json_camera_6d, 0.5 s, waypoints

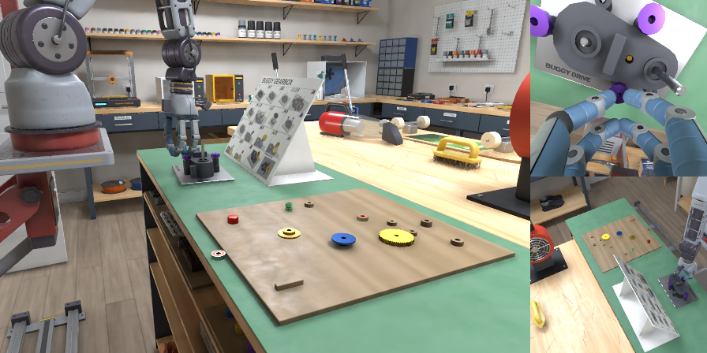R -227 -69 1032, -5 98 20, 68 18 -71, 7, tips 18 -10 147, 18 13 146, -18 5 146, -18 -5 146. Base. Camera 289, 0 -96 -27
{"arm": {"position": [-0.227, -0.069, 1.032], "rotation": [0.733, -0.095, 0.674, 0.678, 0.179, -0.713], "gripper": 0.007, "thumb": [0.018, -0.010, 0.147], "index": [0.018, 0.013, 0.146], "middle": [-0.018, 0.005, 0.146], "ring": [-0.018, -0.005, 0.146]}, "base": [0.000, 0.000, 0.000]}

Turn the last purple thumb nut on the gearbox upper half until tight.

{"arm": {"position": [-0.228, -0.072, 1.050], "rotation": [0.914, 0.193, -0.357, -0.395, 0.221, -0.892], "gripper": 0.000, "thumb": [0.019, 0.011, 0.137], "index": [0.018, -0.014, 0.133], "middle": [-0.018, -0.019, 0.131], "ring": [-0.018, 0.020, 0.131]}, "base": [0.000, 0.000, 0.000]}
